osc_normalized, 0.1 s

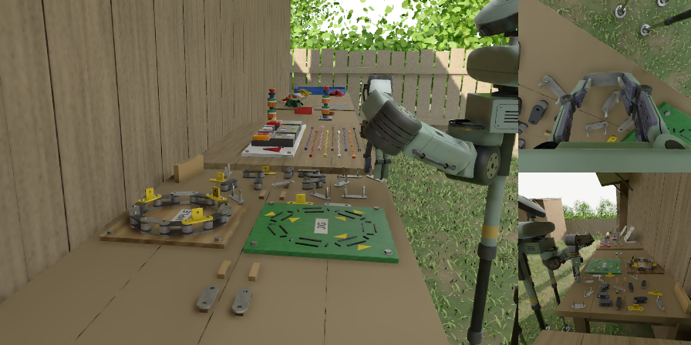R 461 -124 74, 1 0 -100, -47 88 0, 57. Base. Camera 641 1258 412, 12 -96 -25, -99 -12 0

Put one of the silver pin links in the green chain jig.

[0.036, 0.088, 0.020, -0.002, -0.002, 0.182, 0.21, 0.000, 0.000, 0.000]
